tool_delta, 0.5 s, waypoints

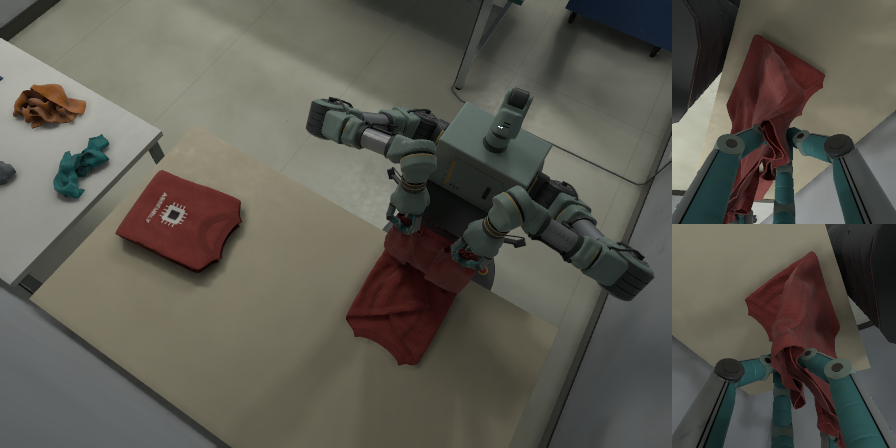R 202 1147 562, 0 97 -26, 100 -1 -5, 2, tips 0 -8 145, 10 6 146, -7 1 144. L 344 1147 473, -23 97 -11, 43 0 -90, 3, tips 0 9 145, 10 -5 146, -8 -4 145. Base. Camera 1506, 2 90 44, 100 -2 0

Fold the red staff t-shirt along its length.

R527519476501500500501t500513493i480488486m517493489 L527481475499497500499t500487493i481510488m517509489 B500500500
